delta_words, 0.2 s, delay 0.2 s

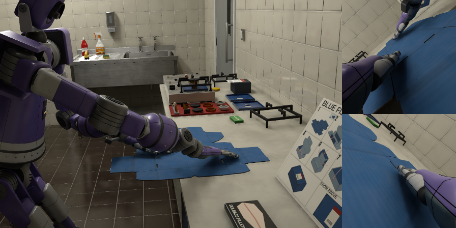R 134 595 1251, 23 97 9, 80 -25 55, 29, tips 55 104 75, 27 143 98, 4 153 102, -18 145 97. L -115 596 1368, 26 96 4, -96 26 2, 28, tips 56 -104 74, 31 -142 99, 14 -152 103, -18 -145 98. Base. Camera 1420, -1 28 96, 100 4 0

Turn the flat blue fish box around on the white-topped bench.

R left 39 up 32 near 27 tipnear 2 cw 1 tipleft 1 close 4t500500500i500500499m500495505r500500500 L right 8 up 26 near 1 cw 5 tipleft 4 close 6t500500500i495500499m486510510r500500500 B500500500
